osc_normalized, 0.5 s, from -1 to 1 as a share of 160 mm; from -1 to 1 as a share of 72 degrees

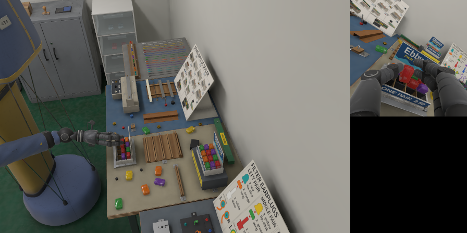R 623 -203 90, 95 20 -23, 29 -83 48, 24, tips 0 -24 177, 15 21 178, -15 24 179. Base. Camera 1050 -1227 1188, -10 74 -67, 99 10 -3

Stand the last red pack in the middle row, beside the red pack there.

[0.030, 0.039, -0.045, 0.010, 0.001, 0.000, 0.73, 0.000, 0.000, 0.000, 0.000, 0.000, 0.000, 0.000, 0.000, 0.000, 0.000, 0.000, 0.000]
